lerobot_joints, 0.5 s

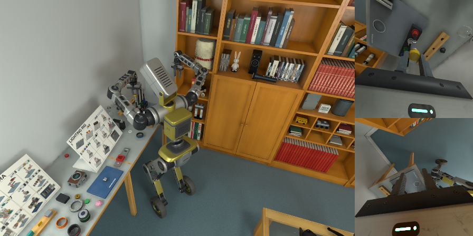R joints 125 62 -108 77 -78 107 89, 451 -430 312, 0 0 -100, -96 -26 0, 42. L joints 109 9 -102 70 -72 79 15, 523 -13 235, 13 -12 -98, 70 72 0, 27. Torso joints 324. Base. Camera -900 742 1227, 59 -52 -62, -64 -77 3
{"right_j1.pos": 125.3, "right_j2.pos": 62.4, "right_j3.pos": -107.6, "right_j4.pos": 76.8, "right_j5.pos": -77.5, "right_j6.pos": 107.0, "right_j7.pos": 88.6, "right_grip.pos": 38, "left_j1.pos": 109.0, "left_j2.pos": 9.0, "left_j3.pos": -101.5, "left_j4.pos": 70.3, "left_j5.pos": -72.2, "left_j6.pos": 78.9, "left_j7.pos": 15.1, "left_grip.pos": 25, "t1.pos": 323.5, "forward.pos": 0.0, "left.pos": 0.0, "turn_left.pos": 0.0}

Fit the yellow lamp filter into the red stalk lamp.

{"right_j1.pos": 125.2, "right_j2.pos": 62.3, "right_j3.pos": -107.6, "right_j4.pos": 76.7, "right_j5.pos": -77.5, "right_j6.pos": 107.0, "right_j7.pos": 88.5, "right_grip.pos": 38, "left_j1.pos": 107.8, "left_j2.pos": 9.6, "left_j3.pos": -102.3, "left_j4.pos": 71.9, "left_j5.pos": -73.3, "left_j6.pos": 77.3, "left_j7.pos": 16.0, "left_grip.pos": 0, "t1.pos": 323.5, "forward.pos": 0.0, "left.pos": 0.0, "turn_left.pos": 0.0}
